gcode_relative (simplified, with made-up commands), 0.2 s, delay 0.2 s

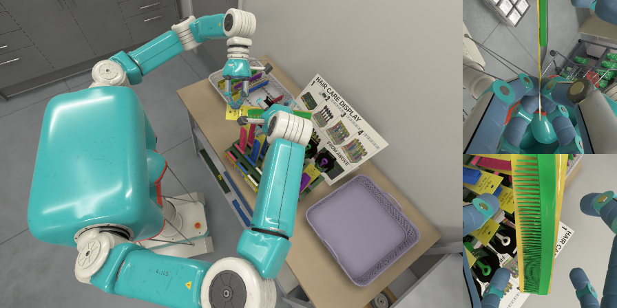R 497 -3 465, 21 68 -71, 81 28 51, 88, tips 0 -51 123, 50 0 123, 0 51 123, -51 0 123. L 408 68 452, -18 -68 -71, 56 -66 50, 0, tips 0 6 122, 6 0 123, 0 -6 122, -6 0 123. Base. Camera 276 -353 981, 14 44 -89, 97 -23 4

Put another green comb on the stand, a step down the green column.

T1 G91 G1 X1.6 Y6.8 Z-6.8 A0.0 B0.0 C0.0 S75.7
T1 M100 (thumb) 0.0 7.2 0.0
T1 M100 (index) -5.3 0.0 0.0
T1 M100 (middle) 0.0 -6.3 0.0
T1 M100 (ring) 6.3 0.0 0.0
